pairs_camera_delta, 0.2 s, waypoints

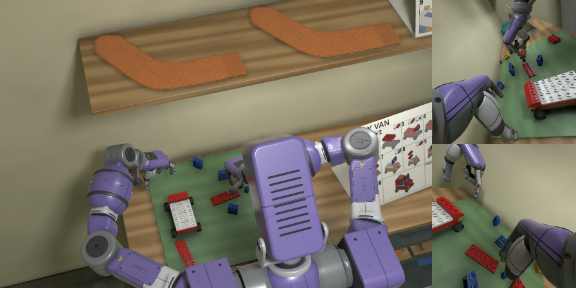R 53 123 1763, -2 57 82, -45 -74 50, 0, tips 21 44 81, 17 48 125, 7 43 75, -10 40 66. L -177 109 1752, 0 59 81, -80 48 -35, 52, tips 15 -1 125, 16 -92 125, 6 -43 74, -10 -40 66. Base. Camera 2361, 0 -59 -81

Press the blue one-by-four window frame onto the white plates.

R: position x=-2 y=+32 z=-33 rotation rx=-1.0 ry=-4.8 rz=-7.0 thumb thumb_x=+0 thumb_y=+0 thumb_z=+0 index index_x=+0 index_y=+1 index_z=+0 middle middle_x=+0 middle_y=+0 middle_z=+0 ring ring_x=+0 ring_y=+0 ring_z=+0 | L: position x=+54 y=-12 z=+13 rotation rx=+0.1 ry=+3.6 rz=+4.1 grip=-10 thumb thumb_x=+0 thumb_y=-3 thumb_z=+0 index index_x=+0 index_y=+4 index_z=+0 middle middle_x=+0 middle_y=-1 middle_z=+0 ring ring_x=+0 ring_y=-1 ring_z=+0
